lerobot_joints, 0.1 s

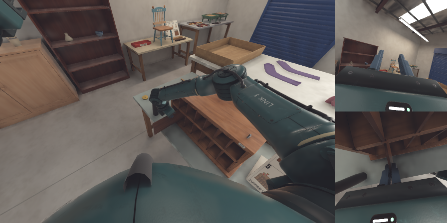R joints 85 7 -121 65 78 -75 131, 552 -120 120, 18 -38 -91, -91 -42 0, 5. L joints 73 68 -53 128 -11 -50 85, 521 260 667, 89 -9 46, -10 -100 0, 42. Torso joints 379. Base. Head -11 47. Camera 107 -15 646, 67 -13 -73, -18 -98 0
{"right_j1.pos": 85.1, "right_j2.pos": 6.8, "right_j3.pos": -120.7, "right_j4.pos": 65.4, "right_j5.pos": 77.7, "right_j6.pos": -74.8, "right_j7.pos": 130.7, "right_grip.pos": 5, "left_j1.pos": 72.5, "left_j2.pos": 68.0, "left_j3.pos": -52.9, "left_j4.pos": 128.5, "left_j5.pos": -10.7, "left_j6.pos": -49.7, "left_j7.pos": 85.4, "left_grip.pos": 38, "t1.pos": 378.6, "forward.pos": 0.0, "left.pos": 0.0, "turn_left.pos": 0.0, "pan.pos": -10.6, "tilt.pos": 47.2}

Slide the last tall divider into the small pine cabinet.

{"right_j1.pos": 86.1, "right_j2.pos": 9.0, "right_j3.pos": -122.1, "right_j4.pos": 65.0, "right_j5.pos": 78.6, "right_j6.pos": -72.9, "right_j7.pos": 128.2, "right_grip.pos": 0, "left_j1.pos": 72.6, "left_j2.pos": 68.0, "left_j3.pos": -52.8, "left_j4.pos": 128.4, "left_j5.pos": -10.5, "left_j6.pos": -49.7, "left_j7.pos": 85.3, "left_grip.pos": 38, "t1.pos": 377.7, "forward.pos": -0.2, "left.pos": -0.1, "turn_left.pos": 0.0, "pan.pos": -10.7, "tilt.pos": 47.2}
